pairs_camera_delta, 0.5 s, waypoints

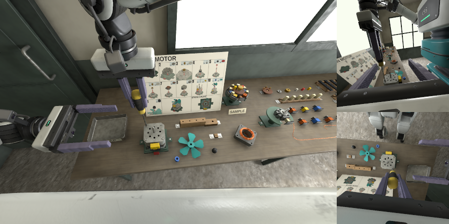R -96 -30 392, 1 59 81, -100 4 -2, 28. L -179 38 364, 99 -5 10, 10 81 -58, 112. Base. Head -1 54. Camera 1354, 0 -59 -81

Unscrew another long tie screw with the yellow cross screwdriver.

R: position x=+1 y=+0 z=+3 rotation rx=-0.3 ry=-39.3 rz=-54.0 grip=-28 | L: position x=+0 y=+0 z=+0 rotation rx=+0.0 ry=+0.1 rz=+0.0 | base forward=+0 left=+0 turn_left=+0.0
